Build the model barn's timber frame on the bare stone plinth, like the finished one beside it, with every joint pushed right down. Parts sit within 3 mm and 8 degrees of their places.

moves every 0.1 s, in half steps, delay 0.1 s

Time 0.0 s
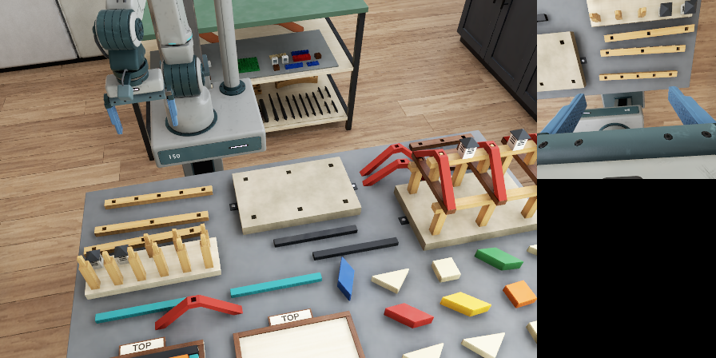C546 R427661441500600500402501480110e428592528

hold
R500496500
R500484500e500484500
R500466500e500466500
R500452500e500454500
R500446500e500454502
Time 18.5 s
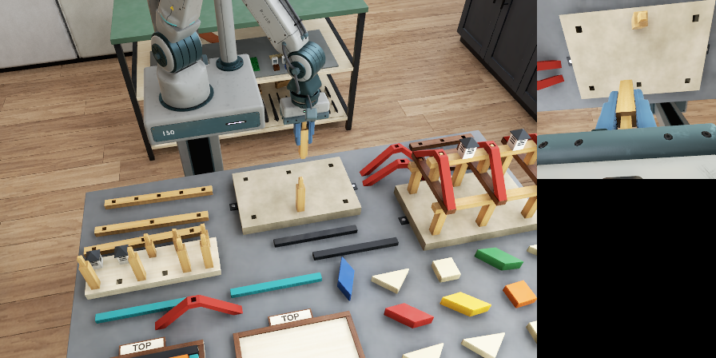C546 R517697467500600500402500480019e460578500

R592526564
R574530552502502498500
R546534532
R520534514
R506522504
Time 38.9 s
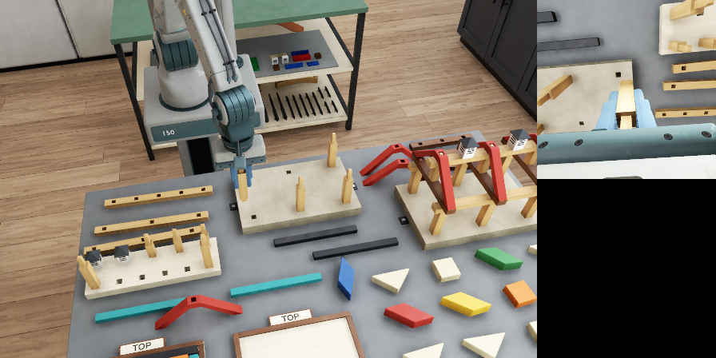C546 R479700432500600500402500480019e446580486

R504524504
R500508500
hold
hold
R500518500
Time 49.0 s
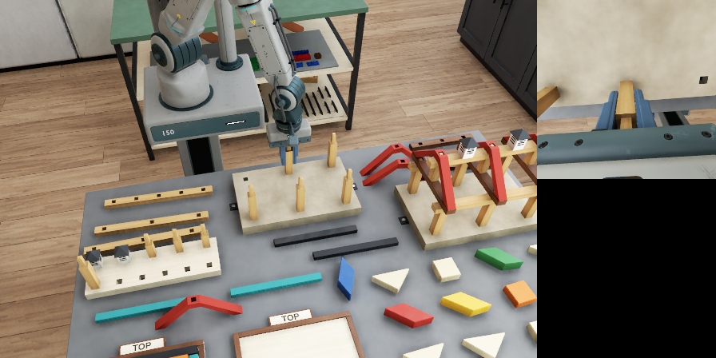C546 R505724475500600500402500480019e470586491

R500500500
hold
hold
R500496500
R500484500
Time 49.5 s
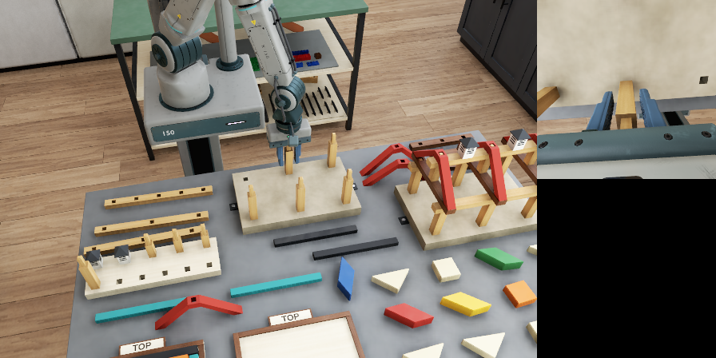C546 R505724475500600500402500480034e470586491

R500468500
R500452500
R500444500
R500440500
R498440500
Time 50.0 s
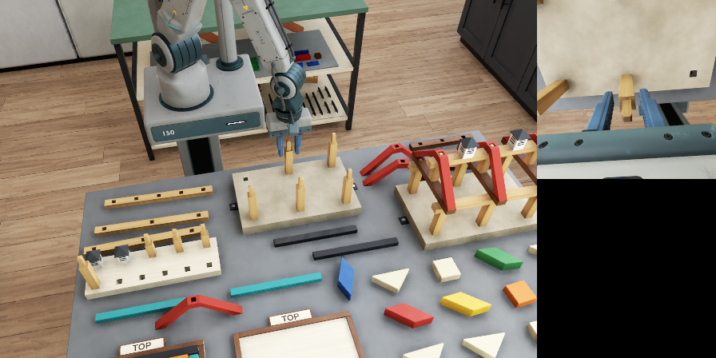C546 R505713475500600500402500480034e464581495

R496436498
R492436494
R474448480
R450468462
R422486440
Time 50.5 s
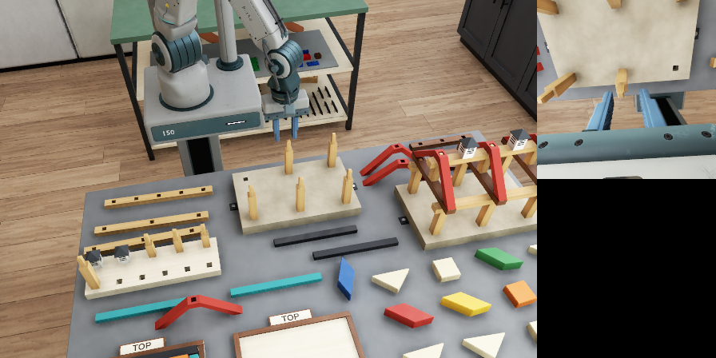C546 R503699473500600500402500480034e453575503

R404496428
R396500422
R396502420
R396504420
R394504420
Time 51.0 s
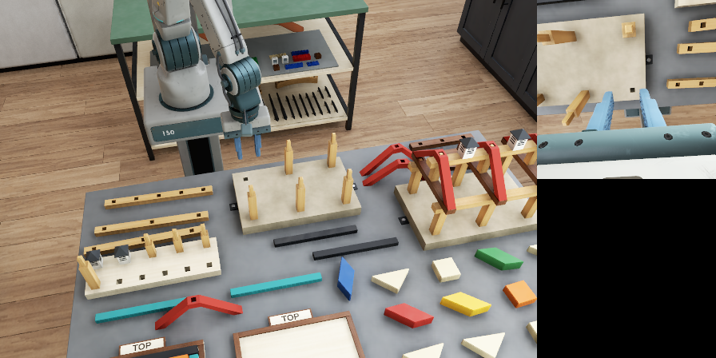C546 R477698453501600500402501480034e443573501

R394502422
R394502422
R396502420
R396502420
R396502422e458520454
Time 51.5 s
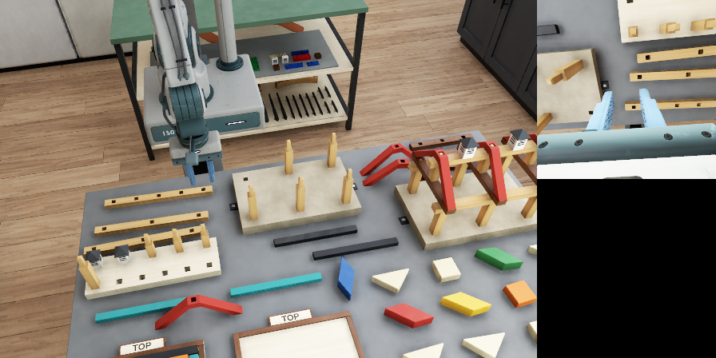C546 R450698432501600500402501480034e435576492

R396502422
R394502420
R396502420
R396502422
R396502422
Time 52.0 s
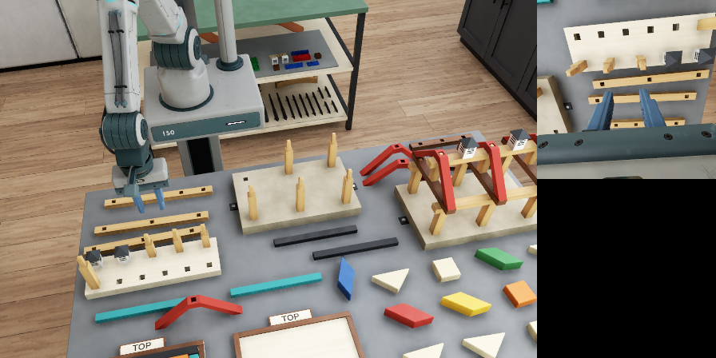C546 R423699412501600500402501480034e424582480

R396502420
R396502420
R400504424
R410504432
R432504450
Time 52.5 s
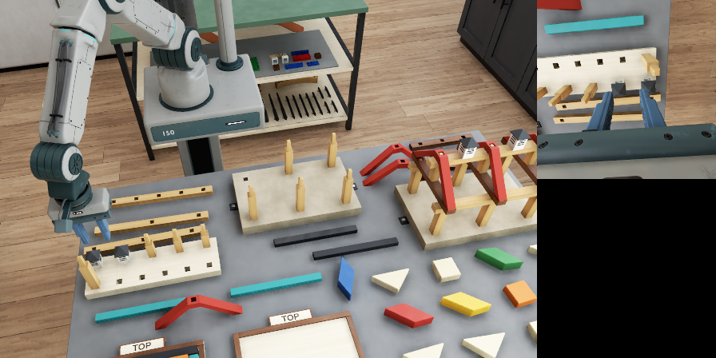C546 R397699391501600500402501480034e412594466

R456502468
R482500484
hold
R500500500500500502500
hold
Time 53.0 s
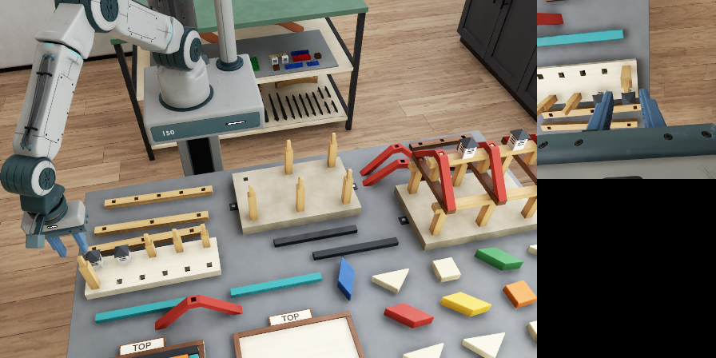C546 R389700385501600500402501480034e407600461

hold
R502516500
R502536500
R502566500
R500584498
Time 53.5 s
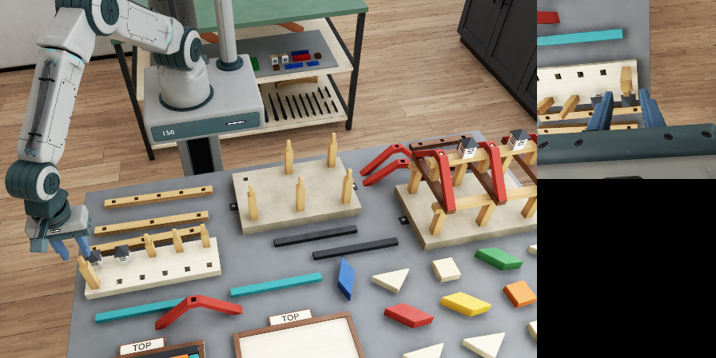C546 R389705385500600500402500480034e407602460

R500590500
R502578500
R502556500
R500534500
R500516500
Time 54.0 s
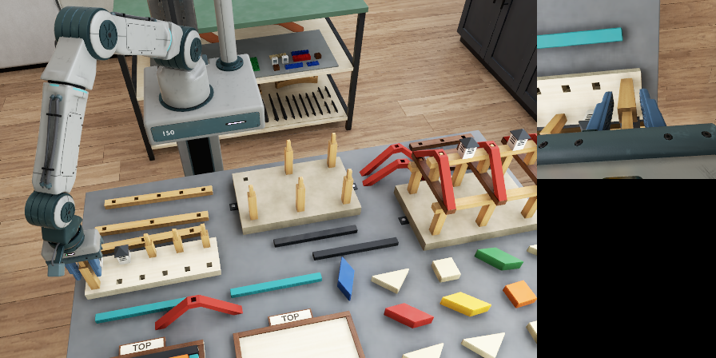C546 R390724385500600500402500480034e405611453

hold
hold
R500498500500500500466
hold
hold
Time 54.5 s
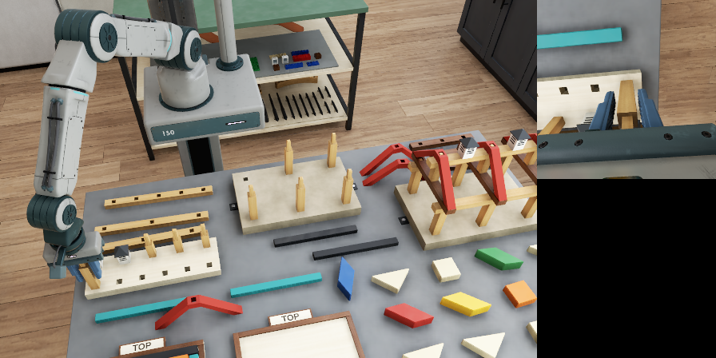C546 R390725385500600500402500480019e405612453

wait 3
R500484500
R500464500
R500430500
R500402502
R500382508500506500500
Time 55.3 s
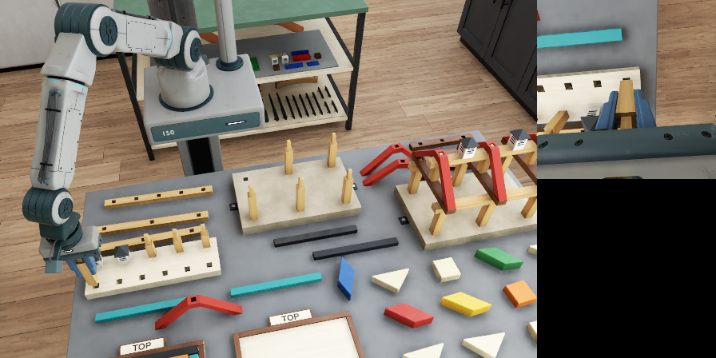C546 R390718385500600500402500480019e406608455

R502382520500512500500
R504410540500526500500
R506446560500540498500
R506474578502556498500
R508488590502564498500
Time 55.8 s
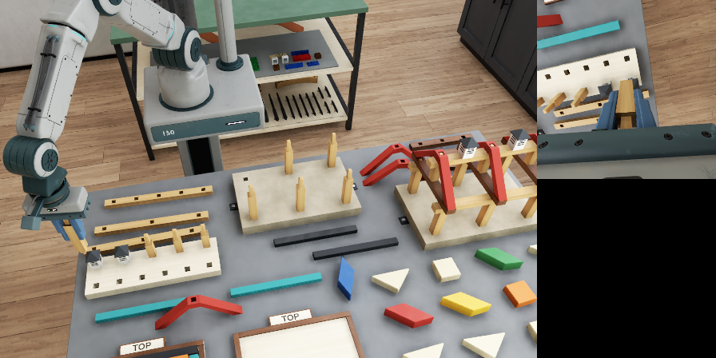C546 R390693393500600499400500497019e410593468

R508494596500566500500
R508496590500562500500
R506496568502546500500
R502498542502530500500
R502500518502514500500
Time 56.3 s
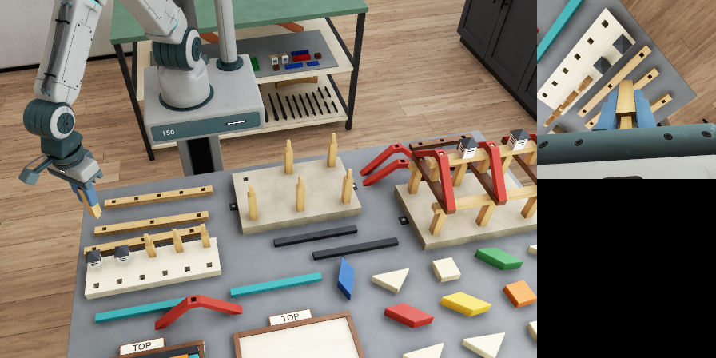C546 R392691415501600499413501548019e416582482

R500500506
R500500500500500500500
hold
B499500501
B492500509
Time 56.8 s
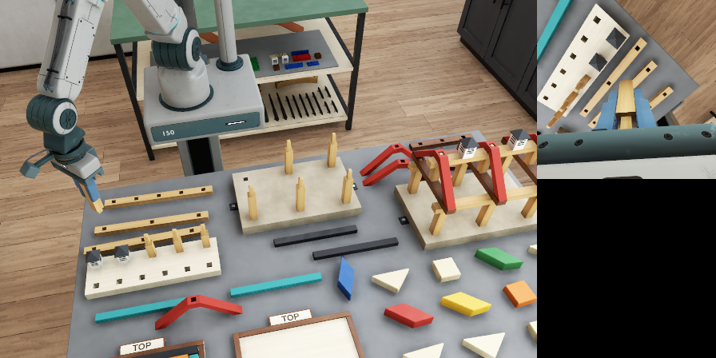C546 R392691417501600500416500554019e417581483

B478500525
R502498504 B462498545
B449497561
B442496569
R500500500 B439496568
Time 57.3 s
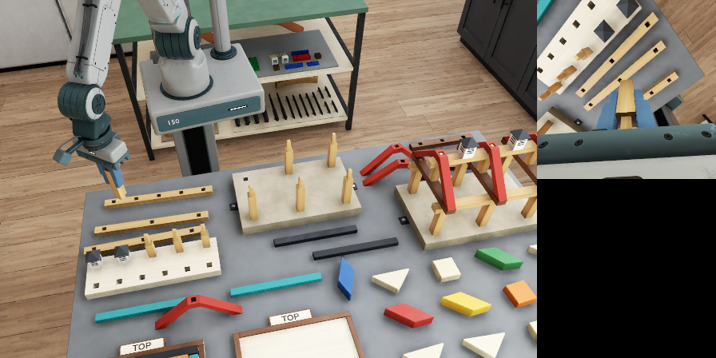C546 R406691430500600500409500542019e421581496

B442496565
B450497555
B463498541
B479499523
R498502496 B493500510
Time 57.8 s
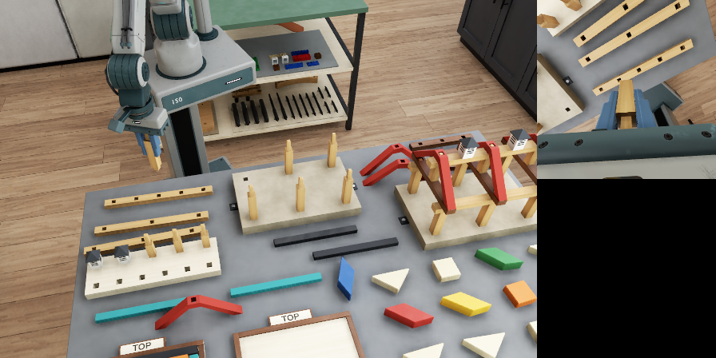C546 R421691453500600500403501523019e423581522

B501500512
R500500498 B502500528
B501500549
R504498502 B500500564
B499500572
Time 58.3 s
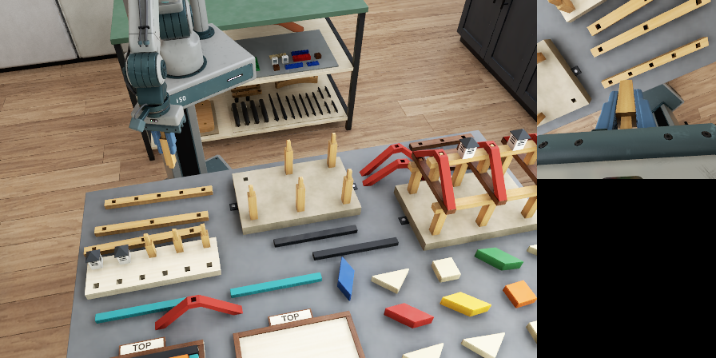C546 R433691454501600500401501514019e427581524

B499500575
B500500574
B500500569
B500500561
B500500548
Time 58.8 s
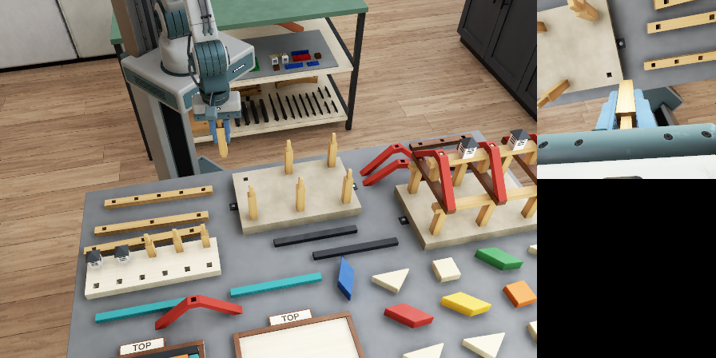C546 R466691464500600500401500488019e441581530

B500500533
R498500498 B500500515
R496500498
hold
hold
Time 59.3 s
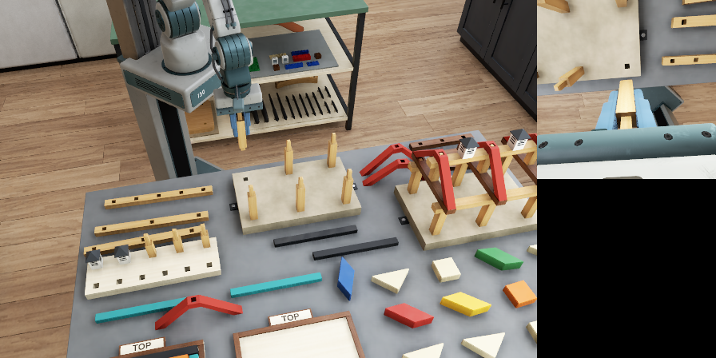C546 R475691469500600500402500480019e447581534

hold
hold
R500512500
R500530500
R498554498
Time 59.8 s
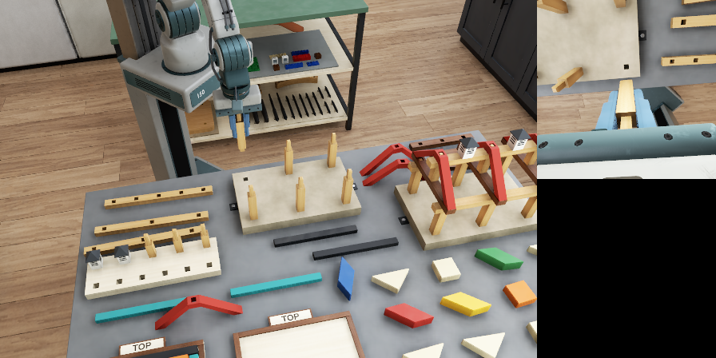C546 R475693469501600500402501480019e447581533

R498568498
R498562498
R500542500
R500520500
hold
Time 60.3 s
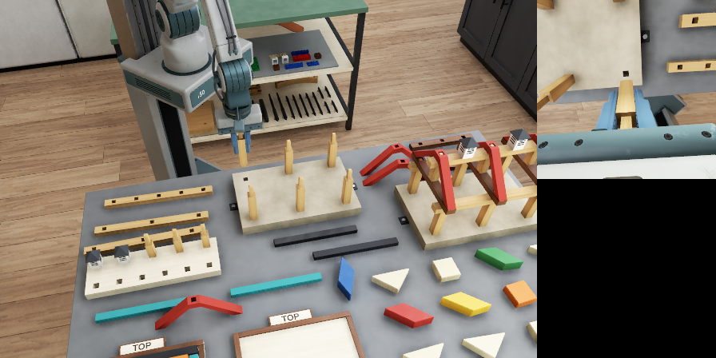C546 R474706468500600500402500480019e450586526

hold
hold
R500518502
R502538502
R502554500
R502558500
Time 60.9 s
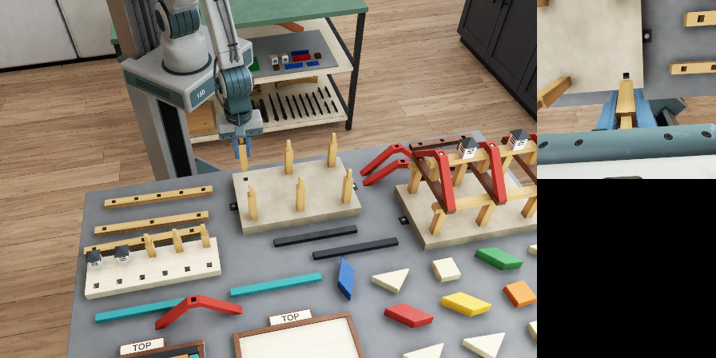C546 R475712468500600500402500480019e452588524

R500554502
R500544502
R500534500
R500530500
R500526500
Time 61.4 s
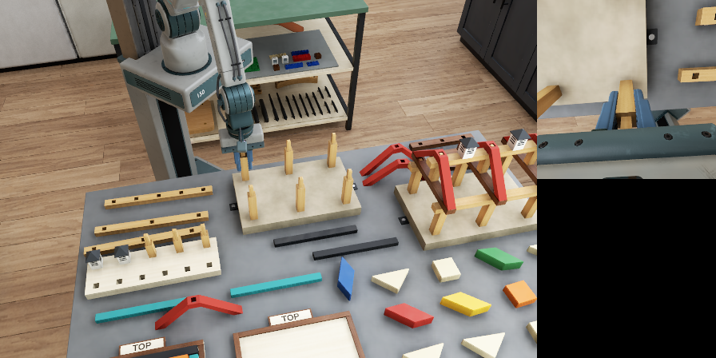C546 R475723468501600500402501480019e455594518

hold
R500516502
hold
R500514502
R500508502
R500502502502500500515
R500500502
hold
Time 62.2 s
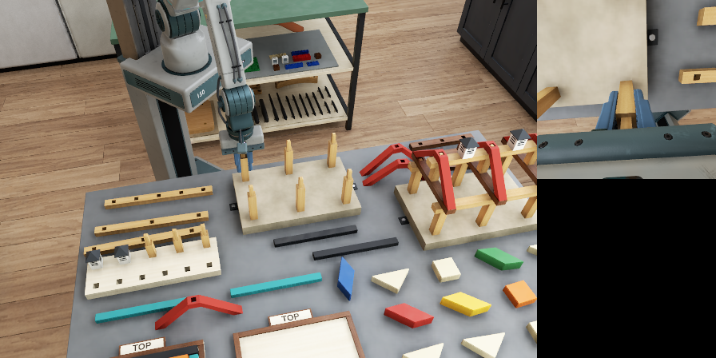C546 R475723468501600500402501480019e455594517

hold
R500496500
R500482500
R500468500
R500452500
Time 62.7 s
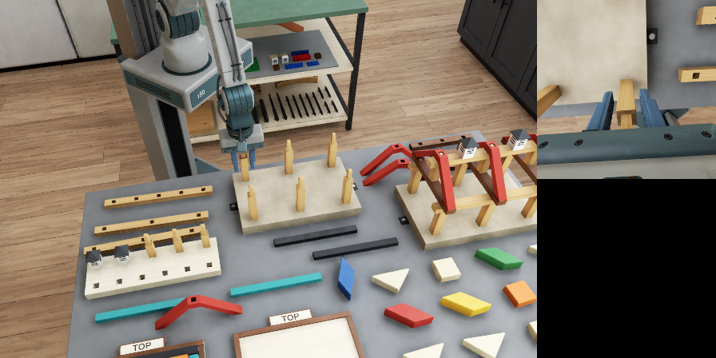C546 R475721468501600501402501480034e455594518

R500444500
R500438500
R500438500
R496436496500502500500
R490436492500506500500
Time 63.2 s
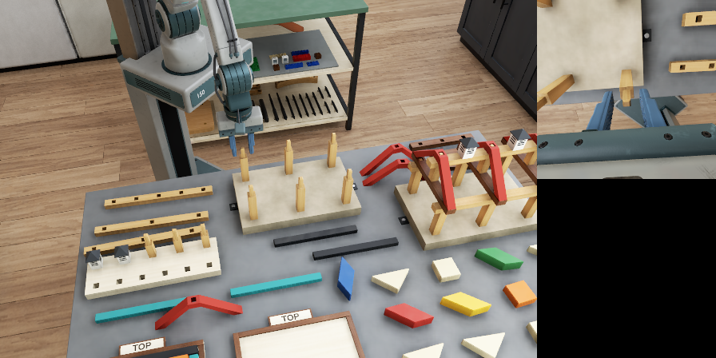C546 R475706469501600501402501480034e451587526

R470452478500520500500
R446472462500536500500
R422494442500552500500
R406508430500562500500
R398518426500568500500
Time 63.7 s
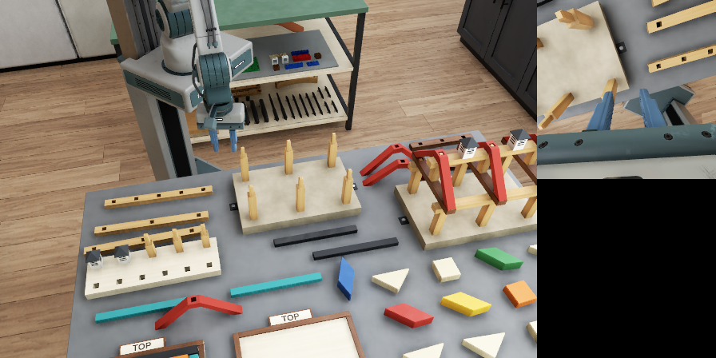C546 R462698459501600500400501510034e447584527

R396522424500568502500
R398522424500568502500
R398522426500568500500
R398522426498568500500
R398522426498566502500
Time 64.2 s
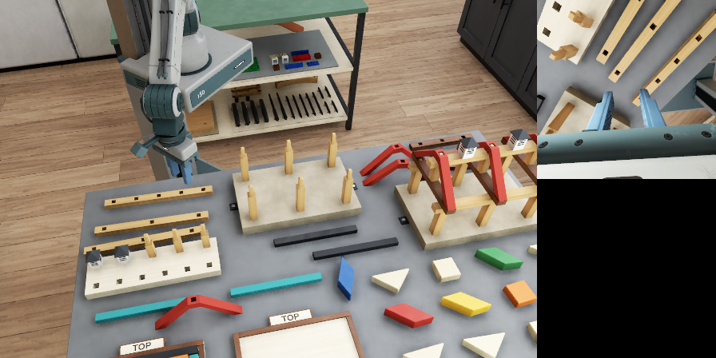C546 R436703440501600501424500565034e443594513

R400522426500566502500
R402524428500564500500
R416536438498556500500
R436546454498542500500
R462548472498526502500
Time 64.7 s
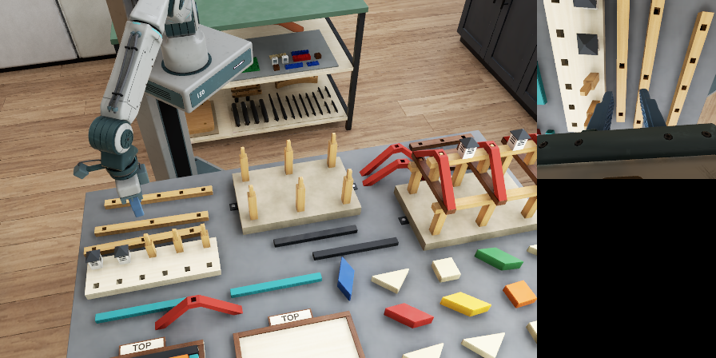C546 R412711422500600501470499595034e435610497

R482540486498512502500
R496524496498504500500
hold
hold
hold
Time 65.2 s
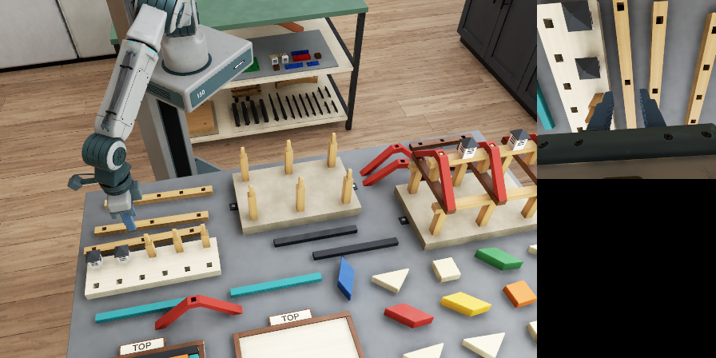C546 R408718419500600500478500598034e433617492

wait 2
R500514500
R498532500
R496560500
R496580500
R498584502
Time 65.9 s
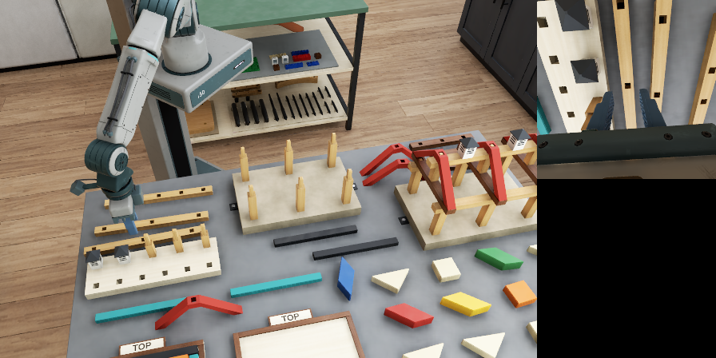C546 R408722419500600500478500598034e433620490

R500572500
R500550500
R500532502
R500514500500500500500
hold
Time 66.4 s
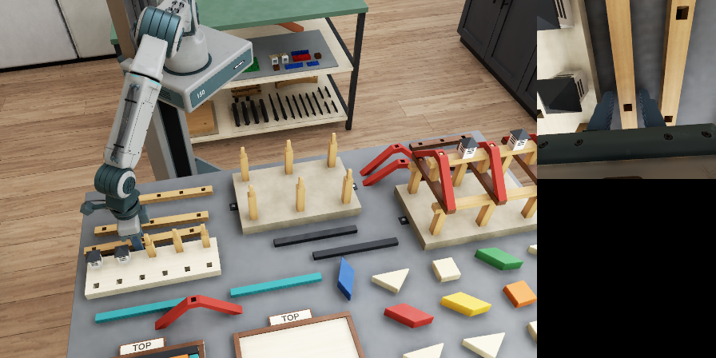C546 R408740419500600500478500598034e432630486

hold
hold
R500498500500500500466
R500500500
hold
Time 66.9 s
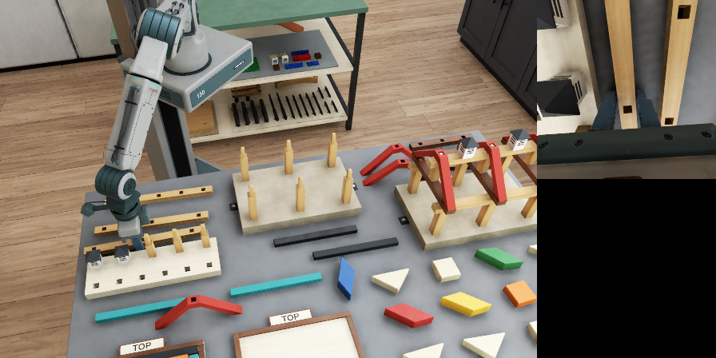C546 R408741419500600500478500598021e432630486

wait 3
R500482502
R500458500
R500420500
R502392500
R516378504
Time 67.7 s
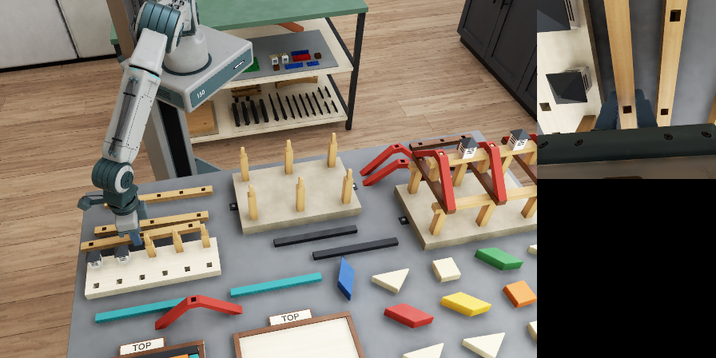C546 R408733419500600500478500598021e432625488

R536382510
R568398518
R596414524
R614428528
R620440530500502500500
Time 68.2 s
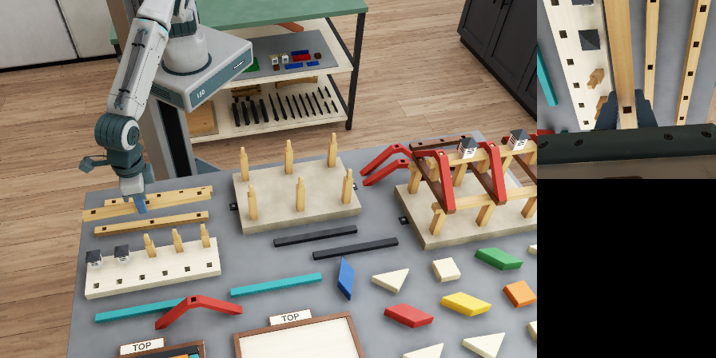C546 R421705422500600500478500598021e440608499

R626462530
R632482532
R636494532
R636494534
R634494534
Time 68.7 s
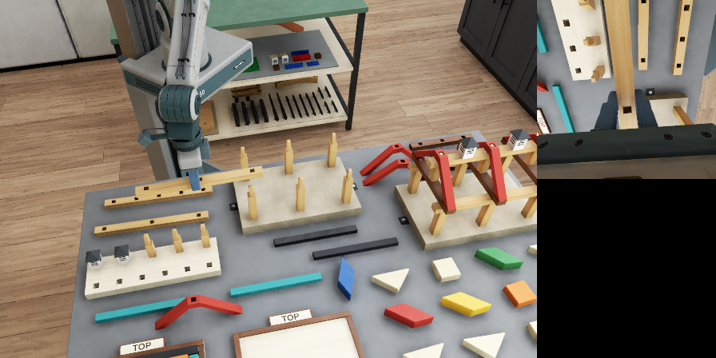C546 R453696431500600500479500598021e455601510

R634494534500502500500
R634494532
R634494532
R628496532
R620496530500500498500
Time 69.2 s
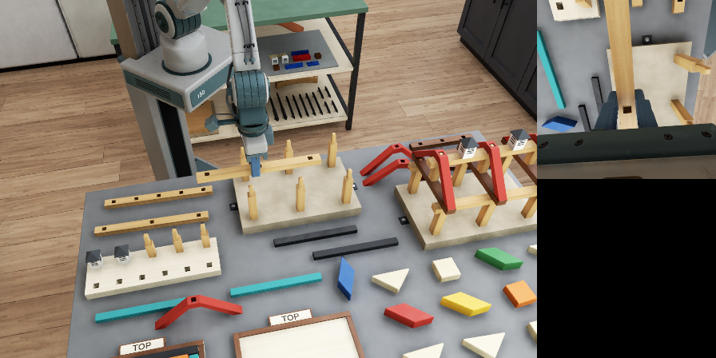C546 R488695440499600500480500598021e470602518

R590496524
R558496514
R526498506
R508500502
hold
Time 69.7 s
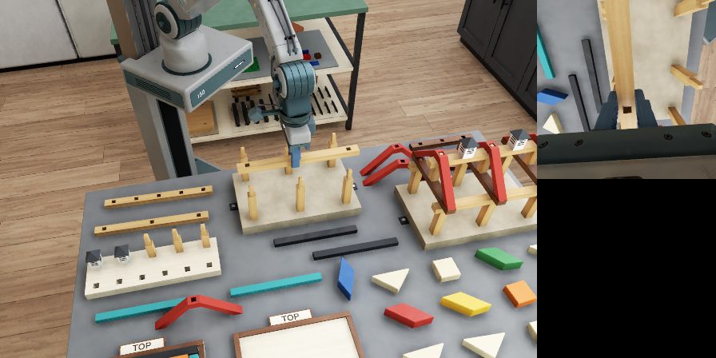C546 R508694445500600500480500598021e478606522

hold
R504508484
R508518472
R508530474
R504532486
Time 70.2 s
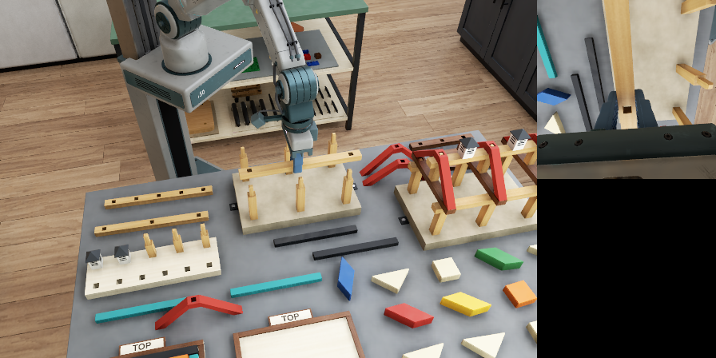C546 R509696441500600501480499598021e479609519

R500532498
R500532500
R500532500
R500532500
R500534500
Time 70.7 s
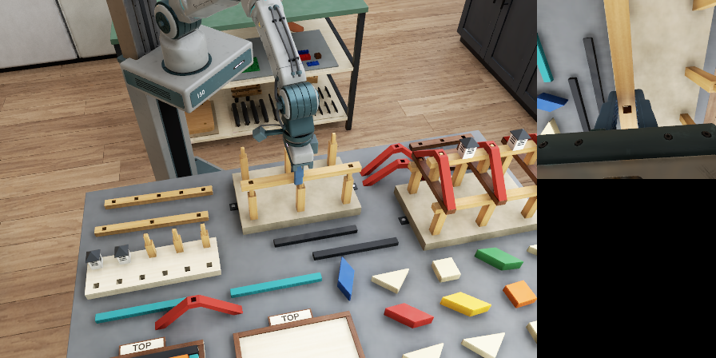C546 R510705440500600500480500598022e480614516

R500536500
R500534500
R502534502
R502532500
R502530500
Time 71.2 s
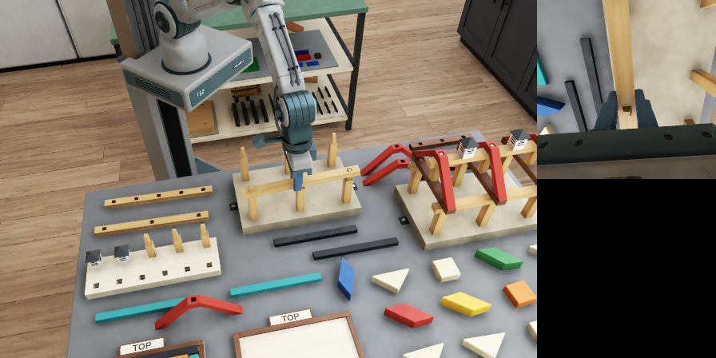C546 R510710440501600500480500598022e481616515

hold
hold
R502510502
R502502502502500502514
R502500502
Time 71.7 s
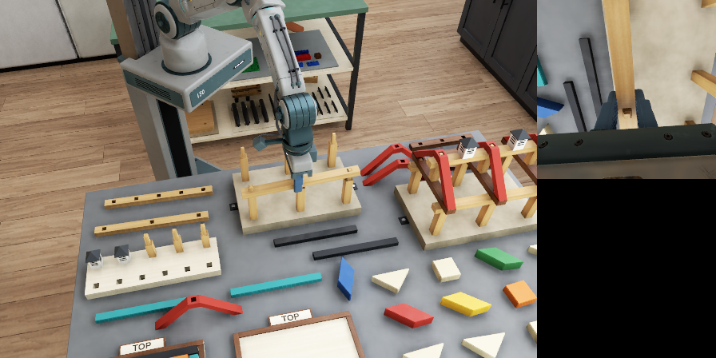C546 R510711440500600500480500598022e481617515

R502498500500500500500
hold
R500496500
R500486500
R500468500
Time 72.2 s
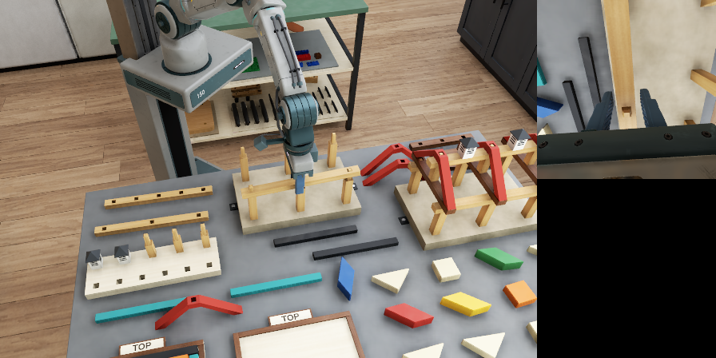C546 R510710440500600501480499598035e481617515

R500442500
R502428500
R510438502
R524464506500500500464
R558484510
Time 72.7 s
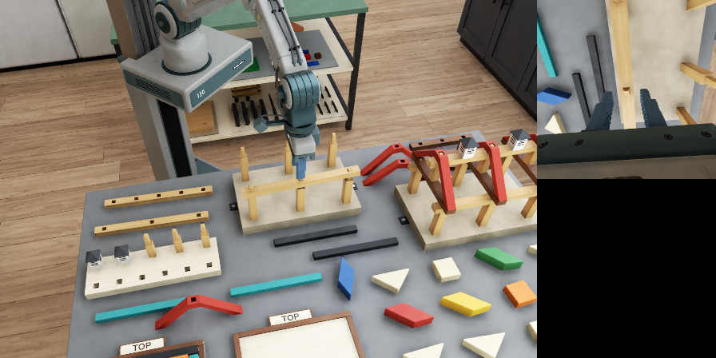C546 R511697441500600500480500598035e479611518

R586496516
R602502522
R598502522500500502500
R576500516
R550504510
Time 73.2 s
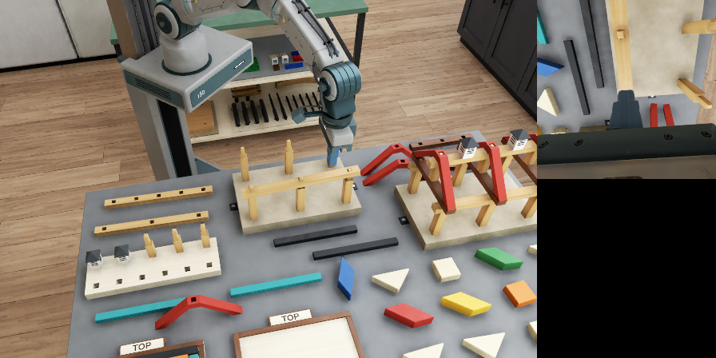C546 R533695445499600500480499598000e487620518

R522518504
R506534500
R500544498
R498544500
R498540500
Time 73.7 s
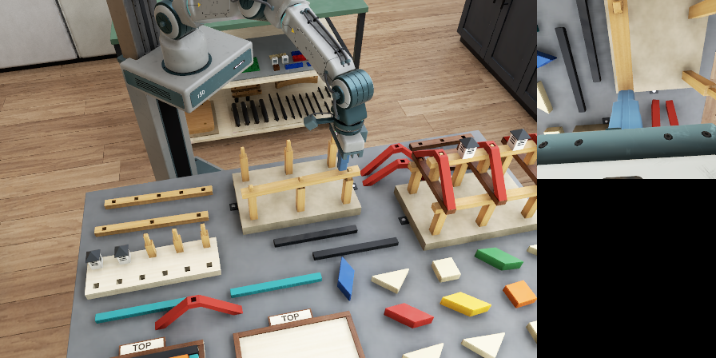C546 R538702446499600500480499598000e490626517

R500534500
R500536500
R498536500
R498528500
hold
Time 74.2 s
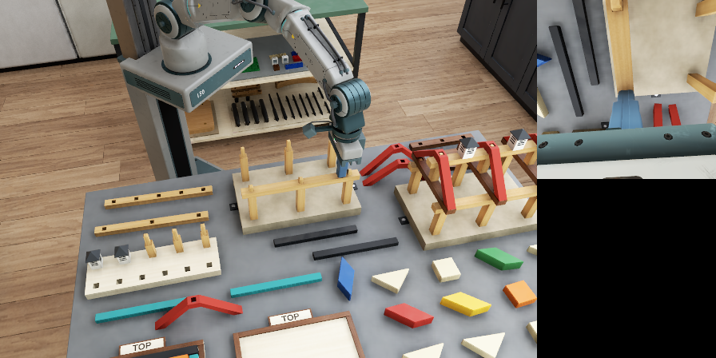C546 R538707446500600500480500598000e491628517

hold
R498508500
R498490500
R492464500
R480440498500500500536
R448450496
